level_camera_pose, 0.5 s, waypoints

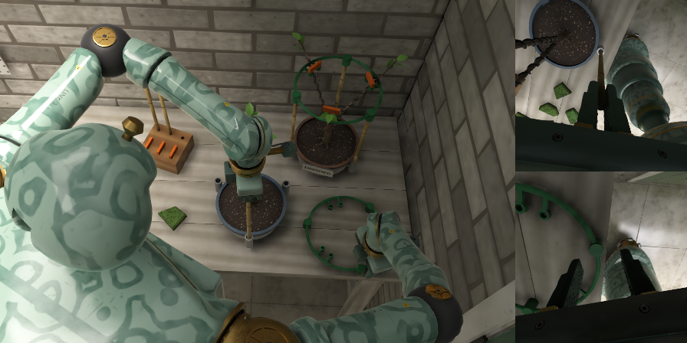R 279 1147 412, 0 100 -1, 26 -1 -97, 48. L -16 891 477, 0 100 0, 10 0 -100, 9. Base. Camera 1218, 0 86 51, 100 0 0
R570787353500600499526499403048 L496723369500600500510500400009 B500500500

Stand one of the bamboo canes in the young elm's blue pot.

L496733369500600500510500400000
